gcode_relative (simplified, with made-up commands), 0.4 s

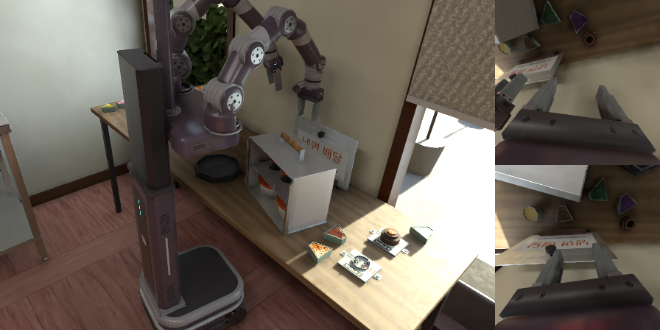R 504 -116 288, 0 1 -100, -30 95 1, 56. L 469 78 362, 24 -6 -97, 26 97 0, 75. Base. Camera -512 -1207 946, 47 70 -53, 85 -53 5

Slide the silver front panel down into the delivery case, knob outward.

T1 G91 G1 X14.0 Y-50.9 Z-22.5 A0.1 B-0.2 C-6.4 S56.0
T2 G91 G1 X0.5 Y-0.4 Z-0.3
